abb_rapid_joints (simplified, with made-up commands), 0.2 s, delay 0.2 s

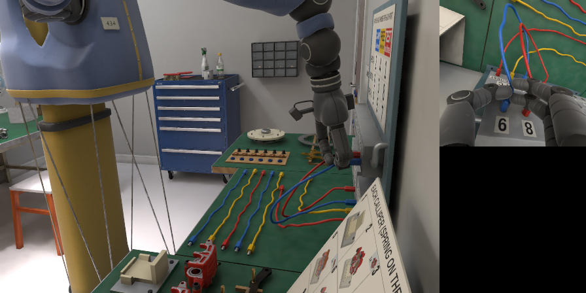R joints 97 36 -114 79 -59 9 21, 949 -270 216, 15 15 -98, -41 91 7, 0, tips 0 -12 157, 15 7 161, -15 5 161. Torso joints 841. Base. Camera 1048 -1068 499, -42 86 -29, 90 43 -5
MoveAbsJ [97.5,36.1,-113.9,78.8,-59.5,9.3,20.8], v10, fine, tool0;
g_MoveTo 0.0;
Set_thumb [0.0,-12.4,157.1];
Set_index [15.2,7.0,161.0];
Set_middle [-15.2,5.3,160.5];
Set_torso [841.1];
Set_base [0.0,0.0,0.0];

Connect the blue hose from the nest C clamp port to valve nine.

MoveAbsJ [97.7,36.7,-113.8,79.9,-59.7,9.0,21.2], v30, fine, tool0;
g_MoveTo 0.5;
Set_thumb [0.0,-9.7,156.1];
Set_index [15.2,2.1,158.3];
Set_middle [-15.2,0.1,158.1];
